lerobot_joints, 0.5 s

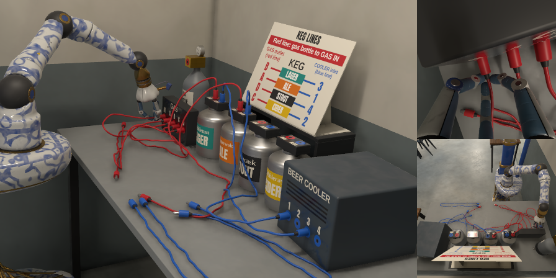R joints -55 55 -48 85 -126 -42 -53, 626 246 821, 32 8 -94, -68 -67 -29, 8, tips 0 -11 146, 11 10 146, -10 3 145. Torso joints 465. Base. Camera -201 -1684 1478, 46 82 -33, 88 -47 6
{"j1.pos": -54.6, "j2.pos": 55.3, "j3.pos": -48.1, "j4.pos": 85.0, "j5.pos": -126.1, "j6.pos": -41.9, "j7.pos": -53.1, "grip.pos": 6, "thumb_x.pos": 0.0, "thumb_y.pos": -11.4, "thumb_z.pos": 146.2, "index_x.pos": 10.7, "index_y.pos": 9.7, "index_z.pos": 146.0, "middle_x.pos": -9.7, "middle_y.pos": 3.3, "middle_z.pos": 144.9, "t1.pos": 465.3, "forward.pos": 0.0, "left.pos": 0.0, "turn_left.pos": 0.0}

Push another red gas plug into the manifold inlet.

{"j1.pos": -54.7, "j2.pos": 55.2, "j3.pos": -48.3, "j4.pos": 85.0, "j5.pos": -126.3, "j6.pos": -42.1, "j7.pos": -52.9, "grip.pos": 19, "thumb_x.pos": 0.0, "thumb_y.pos": -20.2, "thumb_z.pos": 146.4, "index_x.pos": 16.4, "index_y.pos": 9.4, "index_z.pos": 146.7, "middle_x.pos": -20.6, "middle_y.pos": 13.3, "middle_z.pos": 147.0, "t1.pos": 465.4, "forward.pos": 0.1, "left.pos": 0.1, "turn_left.pos": 0.0}
